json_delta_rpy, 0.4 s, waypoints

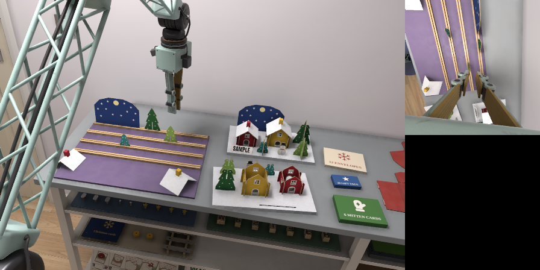R 881 -119 175, -1 -1 -100, 97 -25 0, 22. Camera -255 -398 857, 81 12 -57, 18 -98 5

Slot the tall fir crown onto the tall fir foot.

{"arm": {"position": {"x": 42.1, "y": 101.7, "z": -8.1}, "rotation": {"roll": 0.7, "pitch": -0.2, "yaw": 16.1}}}
